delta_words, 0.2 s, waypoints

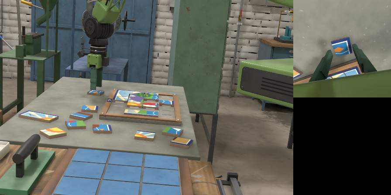R -177 375 1656, 0 100 0, 23 0 97, 59. Base. Camera 391, 2 24 97, 100 -8 0

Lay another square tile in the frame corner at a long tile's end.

R down 8 open 9 B500500500
